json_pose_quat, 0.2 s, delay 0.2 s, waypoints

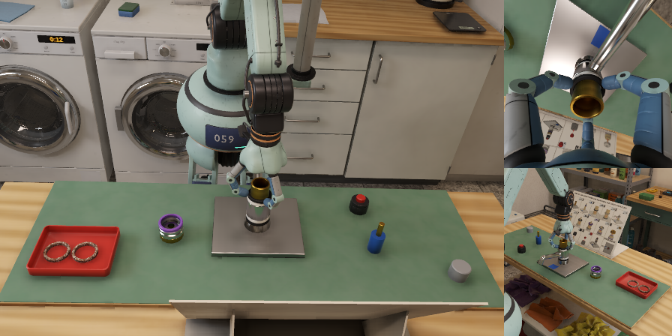R 435 65 108, -1 -1 -100, 4 100 -1, 47, tips 0 -32 134, 27 15 133, -26 15 133. Base. Camera 1176 -7 764, -79 5 -62, 3 100 5
{"arm": {"position": [0.435, 0.065, 0.108], "rotation": [0.003, -0.018, -1.000, 0.003], "gripper": 0.047, "thumb": [0.000, -0.032, 0.134], "index": [0.027, 0.015, 0.133], "middle": [-0.026, 0.015, 0.133]}, "base": [0.000, 0.000, 0.000]}

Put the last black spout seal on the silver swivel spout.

{"arm": {"rotation": [0.002, -0.019, -1.000, 0.003], "gripper": 0.045, "thumb": [0.000, -0.036, 0.137], "index": [0.029, 0.016, 0.137], "middle": [-0.029, 0.016, 0.138]}, "base": [0.000, 0.001, 0.000]}
